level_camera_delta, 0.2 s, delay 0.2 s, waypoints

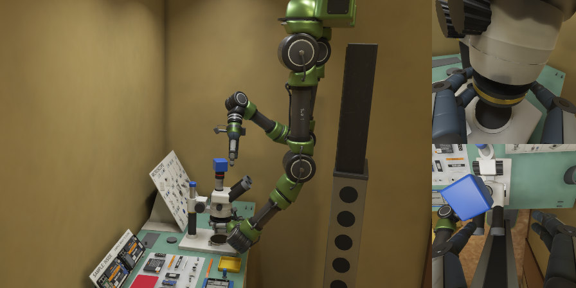R 80 453 1621, -2 100 0, 8 0 100, 95, tips 0 -57 145, 12 55 147, -12 55 147. L 43 708 1573, -53 16 83, 83 -10 55, 71, tips 0 46 145, 12 -52 146, -12 -32 145. Base. Camera 1591, 1 23 97, 100 -3 0

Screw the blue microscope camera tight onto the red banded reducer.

R480502483502489499501t500500500i500501500m500501500 L500499500500500500485t500486499i500523499m500502500 B501500500
